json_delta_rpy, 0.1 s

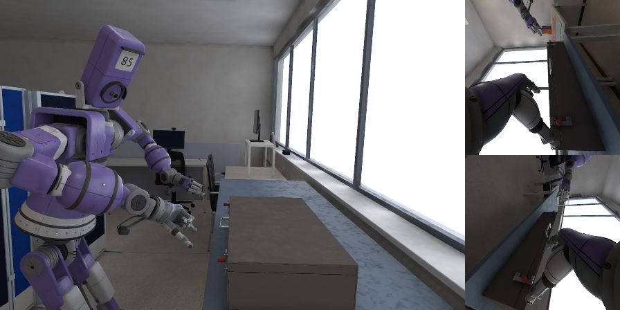R 415 -239 191, 76 0 -65, 0 100 0, 72, tips 15 -12 123, 15 105 124, 6 44 74, -10 40 66. L 405 325 167, 89 -1 -45, -15 94 -30, 72, tips 15 12 123, 15 -105 124, 6 -44 74, -10 -40 66. Base. Camera 511 -1105 543, 2 99 -12, 100 -2 3

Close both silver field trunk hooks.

{"done": true}
